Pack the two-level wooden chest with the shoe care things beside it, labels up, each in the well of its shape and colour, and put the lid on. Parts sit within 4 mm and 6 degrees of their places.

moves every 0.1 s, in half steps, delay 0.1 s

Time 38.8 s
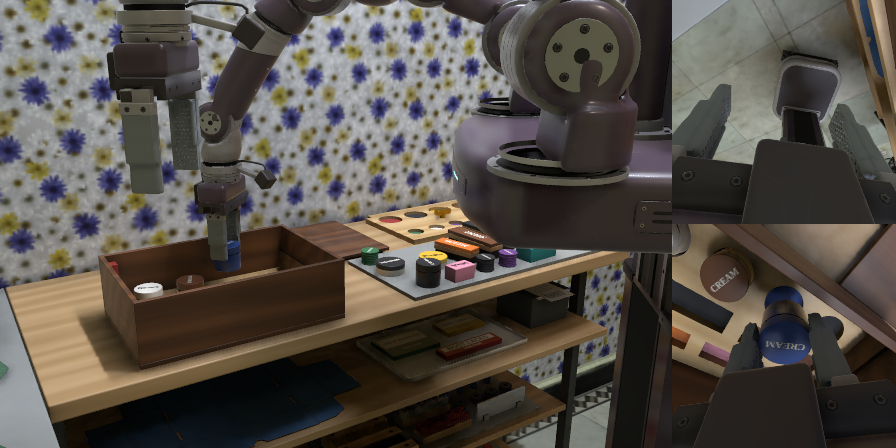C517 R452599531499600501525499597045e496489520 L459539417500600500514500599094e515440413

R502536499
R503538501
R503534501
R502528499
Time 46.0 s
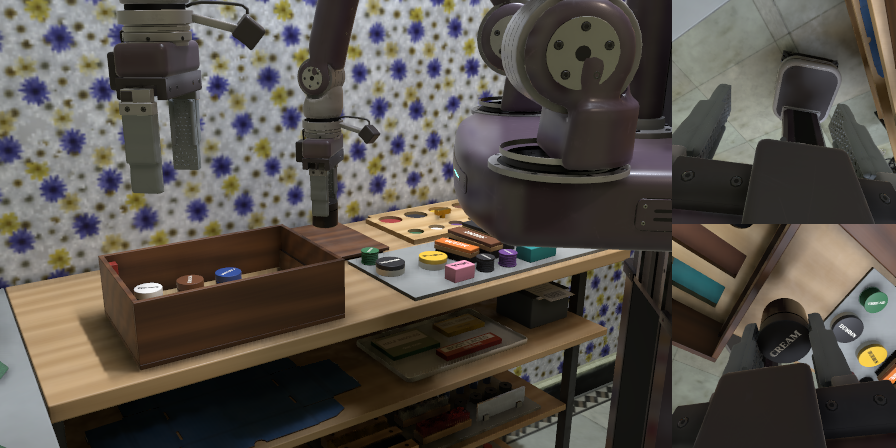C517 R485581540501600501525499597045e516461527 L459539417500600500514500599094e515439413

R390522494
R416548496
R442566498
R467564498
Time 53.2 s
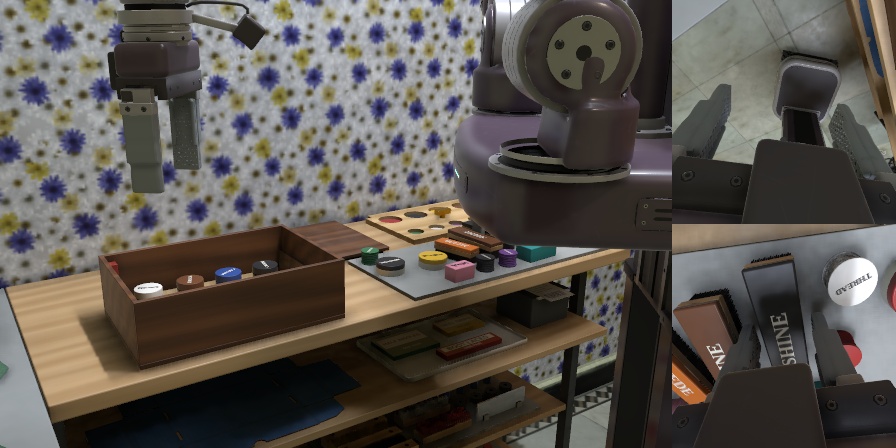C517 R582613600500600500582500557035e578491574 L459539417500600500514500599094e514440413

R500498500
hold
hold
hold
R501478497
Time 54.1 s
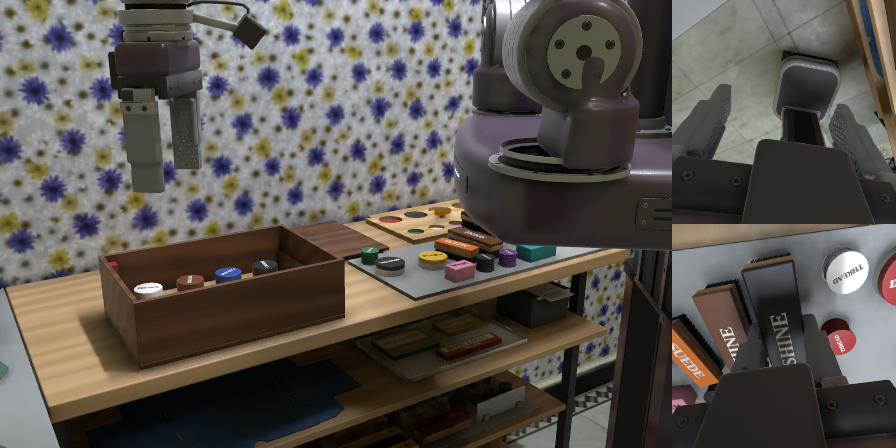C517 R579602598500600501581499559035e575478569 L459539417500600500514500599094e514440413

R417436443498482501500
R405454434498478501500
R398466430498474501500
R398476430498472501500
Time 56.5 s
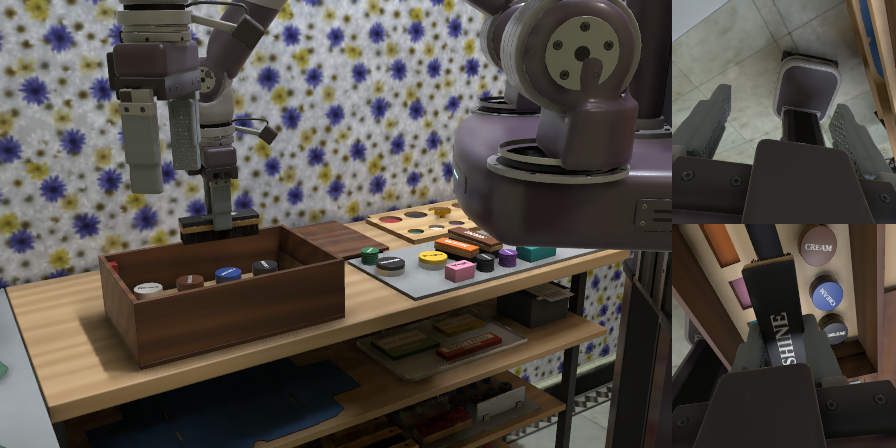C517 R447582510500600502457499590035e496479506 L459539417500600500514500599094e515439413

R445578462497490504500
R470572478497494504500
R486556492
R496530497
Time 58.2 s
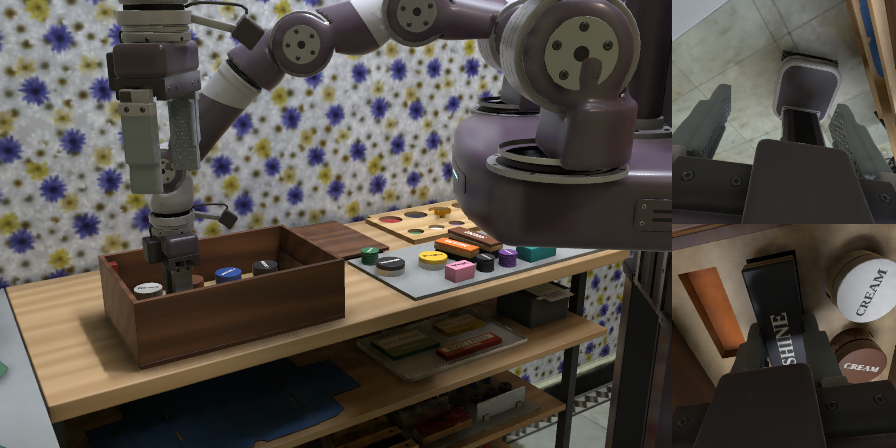C517 R436612503499600501449499586035e490509502 L459539417500600500514500599094e515439413

hold
hold
R503500501500500500510
R503500501500500500508
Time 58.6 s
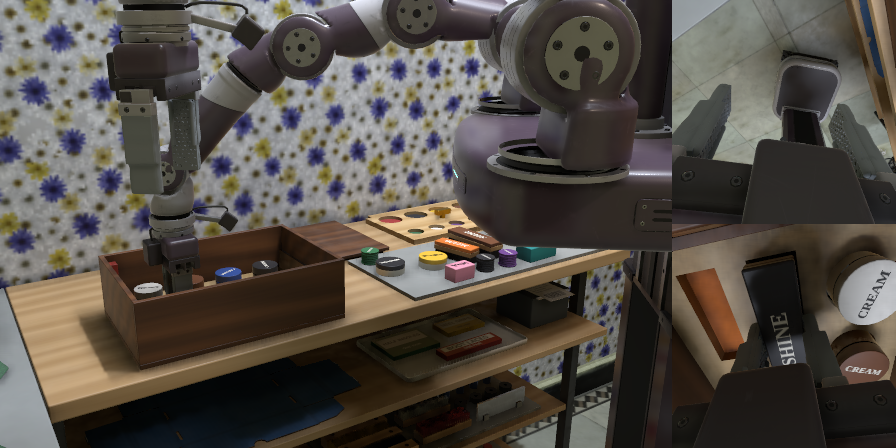C517 R437612503499600501449499586045e490509502 L459539417500600500514500599094e515439413

hold
hold
R503484501
R504458503
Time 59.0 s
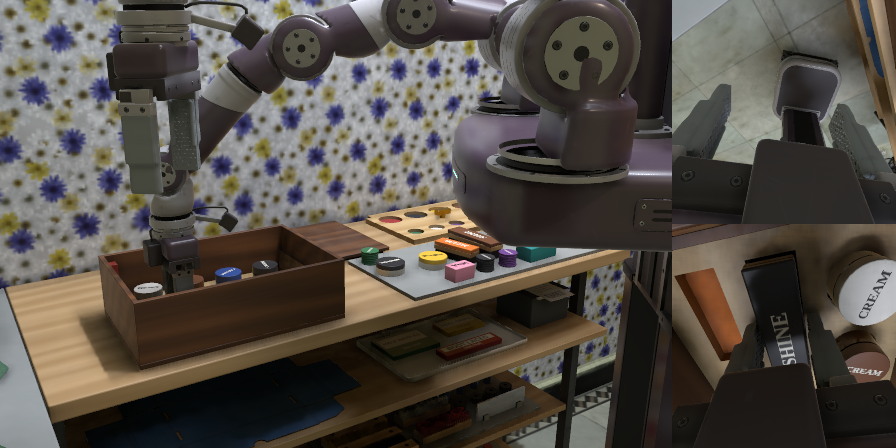C517 R437611503499600501449499586043e490508502 L458539417500600500514500599094e515439413

R514428508500502500500
R529404516500506500500
R550398530500510500500
R575408546499516498500
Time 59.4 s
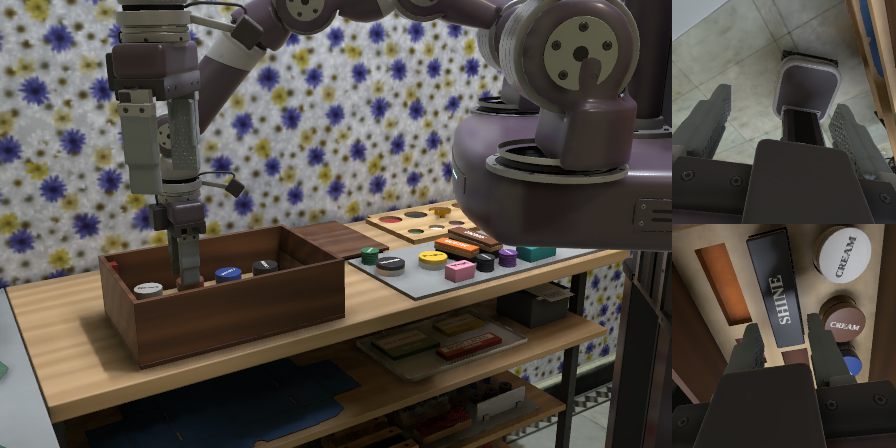C517 R444591508498600501454498589043e494487505 L459539417500600500514500599094e515439413

R595430557499524498500
R607454567501530497500
R613474570500532496509
R615490569498534496500
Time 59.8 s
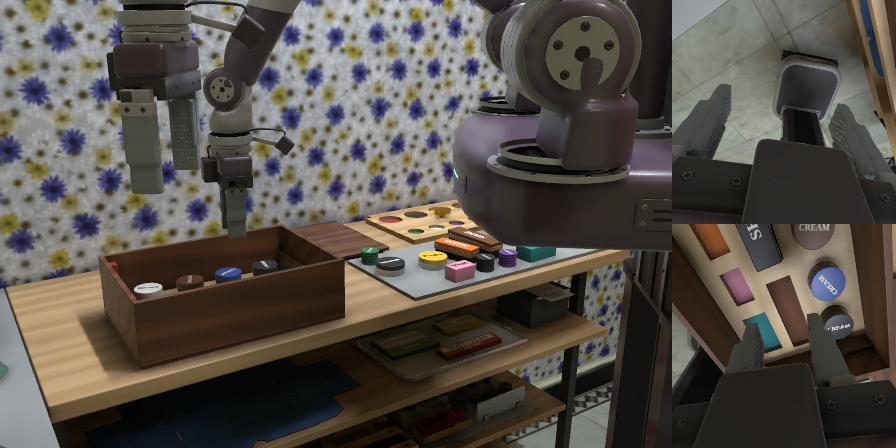C517 R464582520498600501472499596051e505468513 L459539417500600500514500599094e515439413

R615498569499538498500
R618502570501540497500
R618506570501542497500
R615506569501542497500
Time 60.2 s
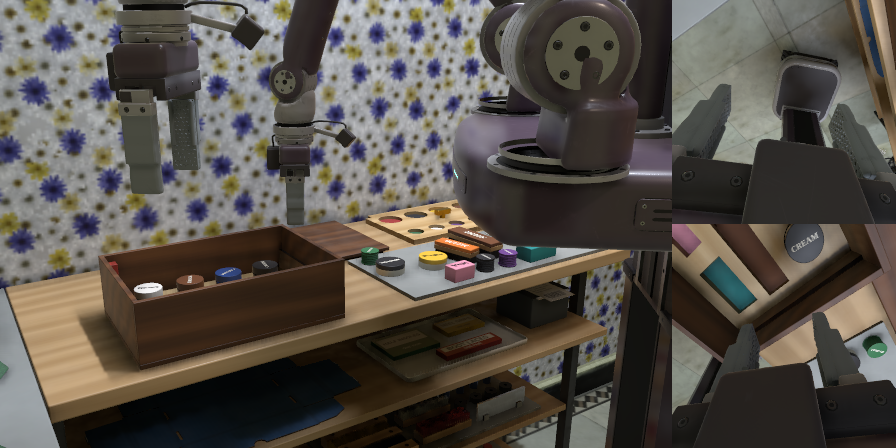C517 R491583537498600500505500600052e516462524 L459539417500600500514500599094e515439413

R615506569501542497500
R617506568501544497500
R617506568501544497500
R615506569501542497500
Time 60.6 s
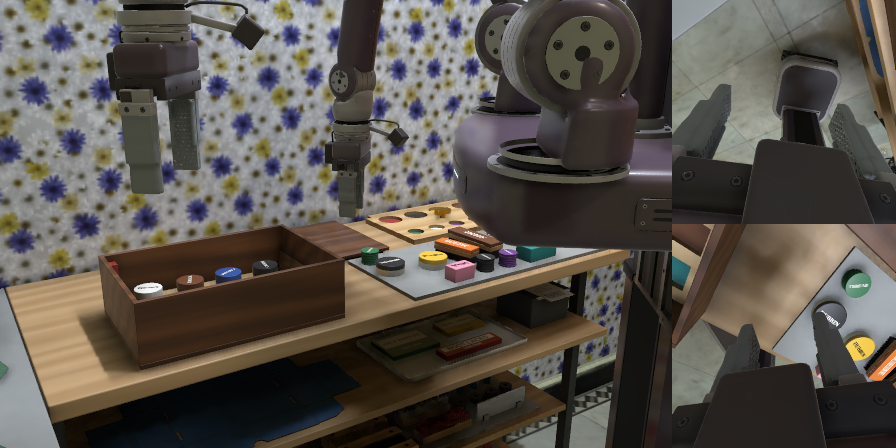C517 R516585552499600500536501593052e528460538 L459539417500600500514500599094e514439413

R615506569501542497500
R617506568501542497500
R617508568501540497500
R615510569501538497500
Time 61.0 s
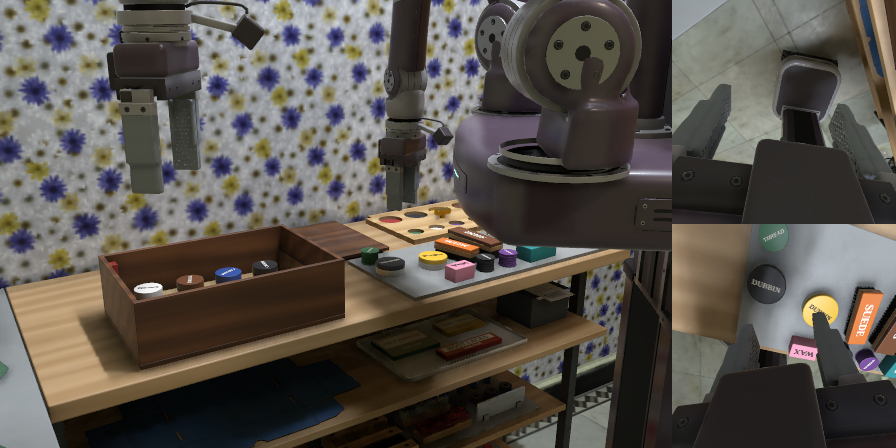C517 R537586566499600500560501580052e545461551 L459539417500600500514500599094e514439413

R615514569501536497500
R615522569502532499500
R609534566502528499500
R598548558501524497500
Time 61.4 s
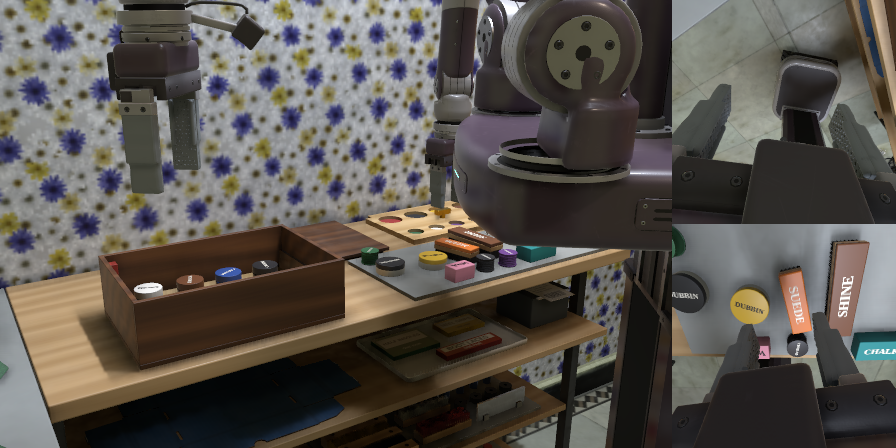C517 R561591581498600499577502564052e563467562 L459539417500600500514500599094e514440413

R576556543503518496500
R545556523503510496500
R521540509
R508516502
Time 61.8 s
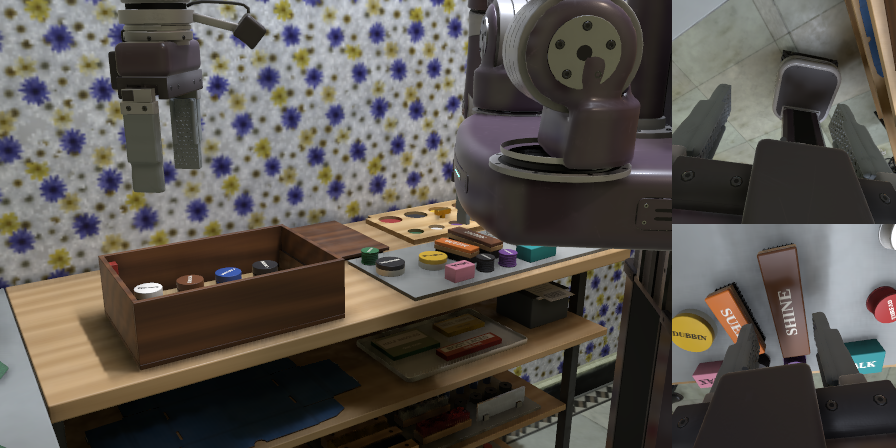C517 R572603588500600500582500557052e571478568 L459539417500600500514500599094e514440413

hold
hold
hold
R500518500
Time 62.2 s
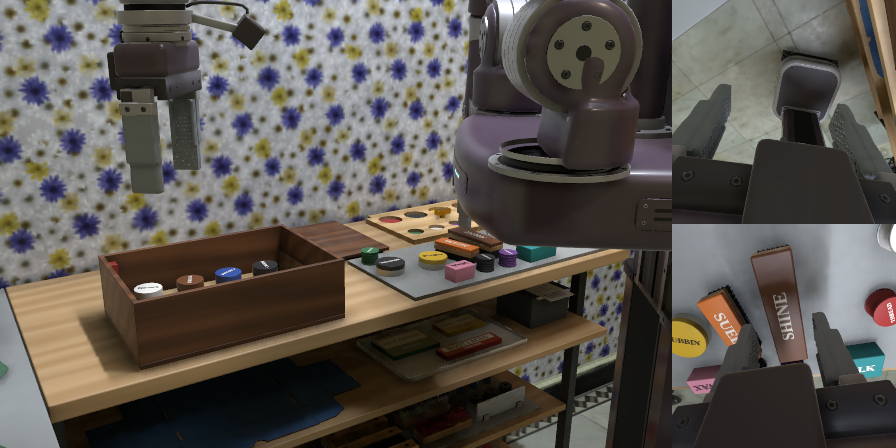C517 R572603588500600500582500557052e571479568 L459539417500600500514500599094e514440413

R500534500
R500536500
R502530499
R501522497
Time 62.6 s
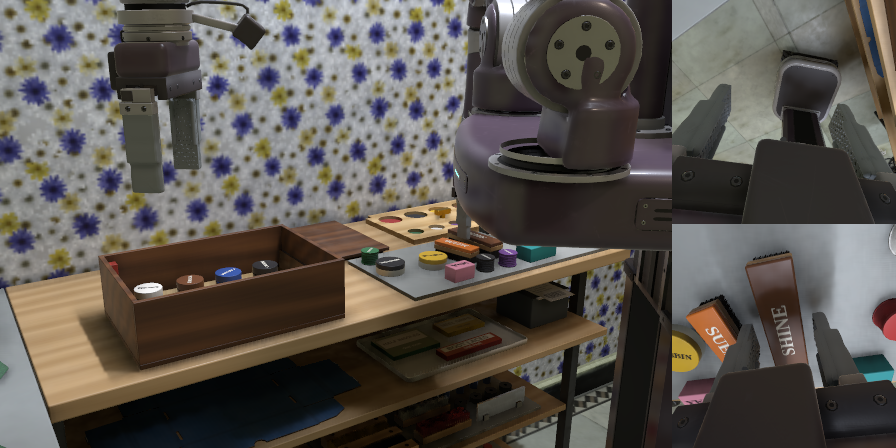C517 R572611588500600500582500557052e571486571 L459539417500600500514500599094e514440413

R501510497
R501502497
hold
hold
R502498499500498500469
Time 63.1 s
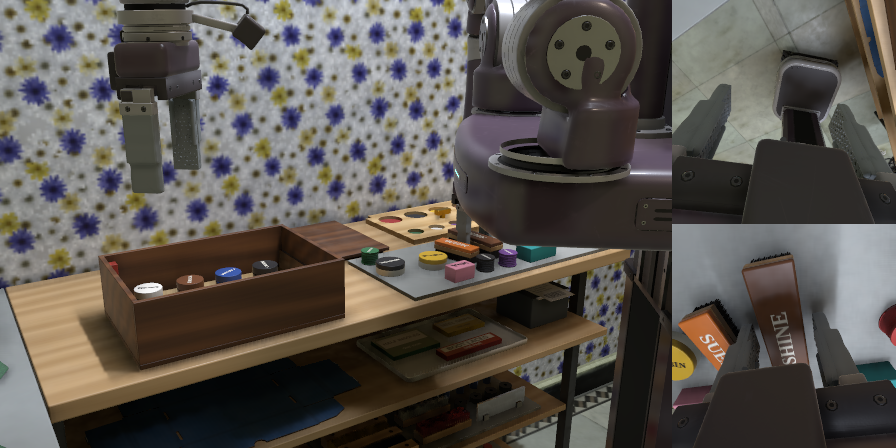C517 R572612588500600500582500557052e571487571 L459539417500600500514500599094e514440413

hold
hold
hold
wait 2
R498476496
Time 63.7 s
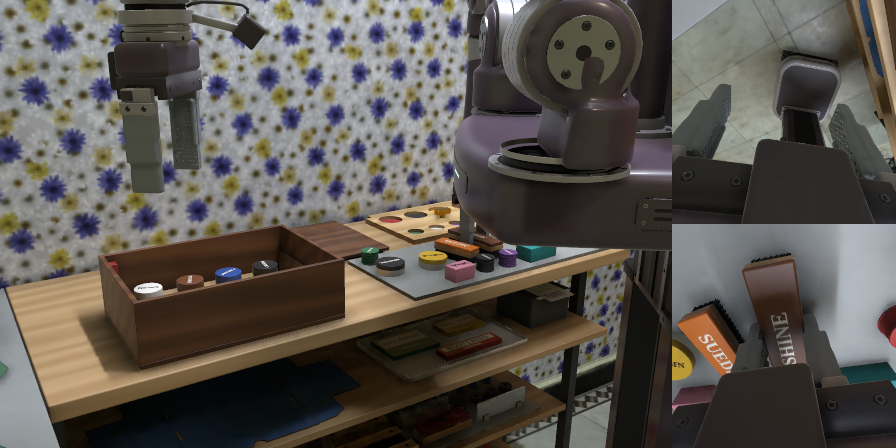C517 R572613588500600500582500558035e571487571 L459539417500600500514500599094e514440413

R493452495
R472432479500492500500
R447424461500484500500
R422430449498476501500
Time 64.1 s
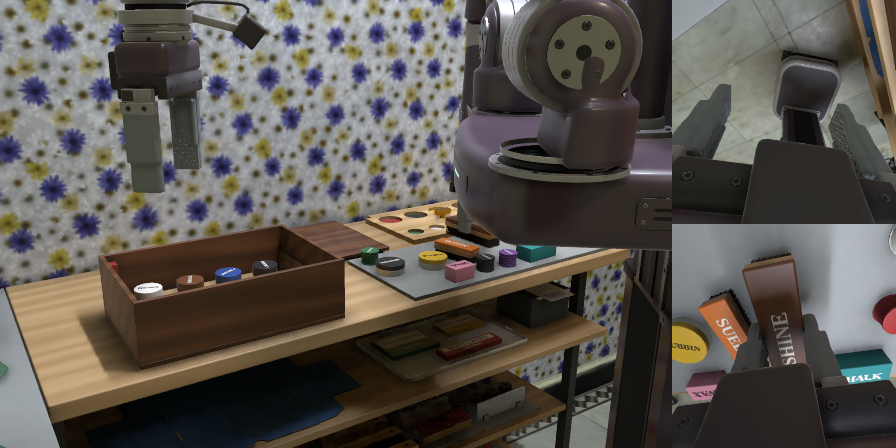C517 R566599584501600501578499562035e566474566 L459539417500600500514500599094e514440413

R407442439498468501500
R399452432498460501500
R396458431498456501500
R395464429498452501500
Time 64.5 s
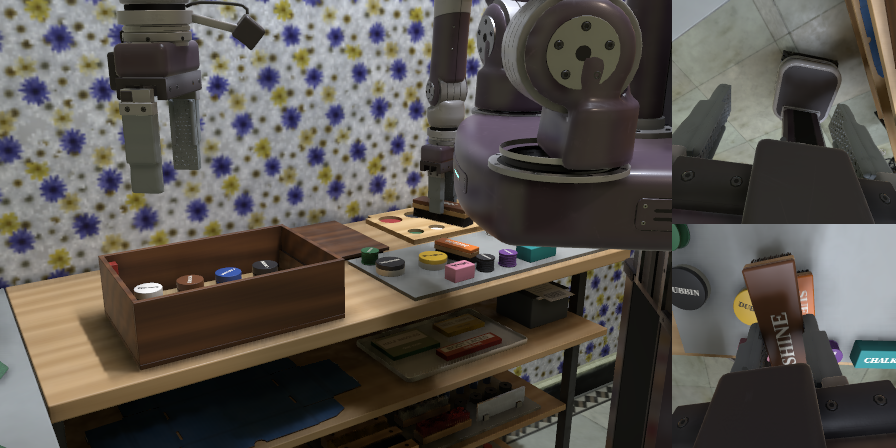C517 R544588570501600501558499582035e549463555 L459539417500600500514500599094e514439413

R395466429498450501500
R394468430499448503500
R393470429497448504500
R393470429496448502500
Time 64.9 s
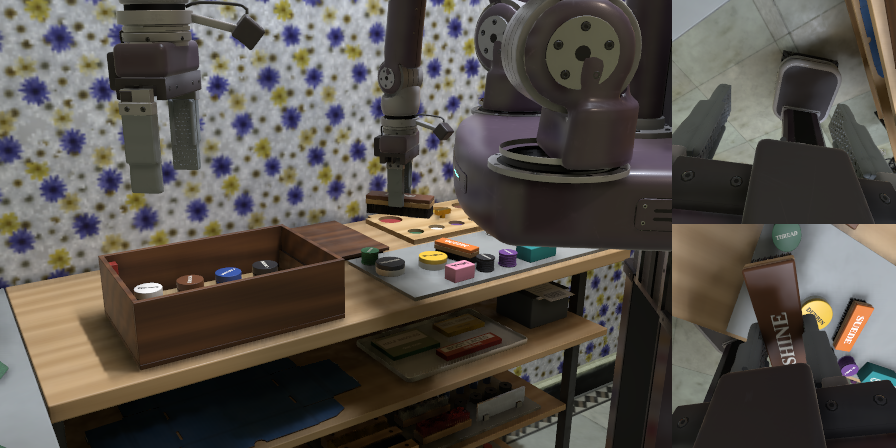C517 R521582556501600502523498597035e534457540 L459539417500600500514500599094e514439413

R394468428496446502500
R393470429496448502500
R391474430499450503500
R391486430499452503500
